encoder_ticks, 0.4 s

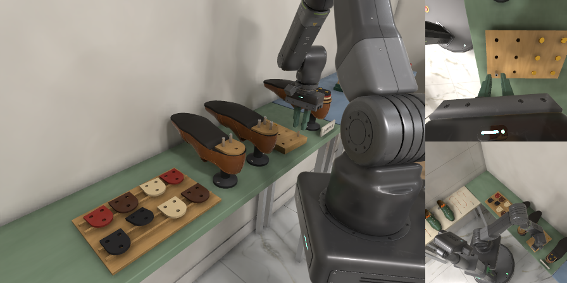R joints 75 47 98 0 35 -126, 115 -447 68, 0 0 -100, 78 -62 0, 20. Torso joints 508. Camera 305 464 519, 10 -86 -50, -99 -12 0
2897,2584,3166,2052,2444,611,20,508

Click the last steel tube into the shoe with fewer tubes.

2896,2597,3164,2051,2430,613,20,508
